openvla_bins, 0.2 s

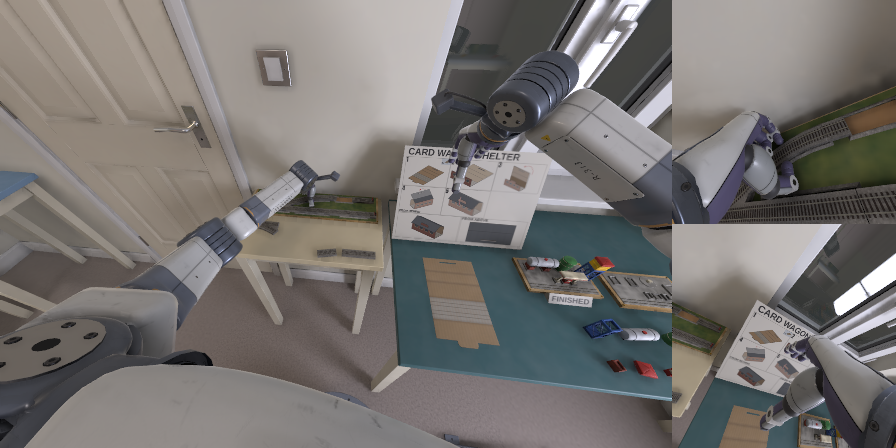R 272 -118 510, 0 67 74, 31 -71 64, 96, tips 15 -12 123, 21 106 124, 4 106 125, -13 107 122, -28 104 102. L -98 -97 895, 1 66 75, 13 74 -65, 17, tips 17 -24 106, 17 -69 108, 6 -45 63, -10 -43 56, -22 -41 51. Camera 608, 0 -67 -74

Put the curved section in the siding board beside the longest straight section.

128 128 128 128 128 128 255 128 128 128 128 128 128 128 128 128 128 128 128 128 128 128 129 123 120 128 128 128 45 128 128 128 128 128 128 128 128 132 128 129 131 128 128 130
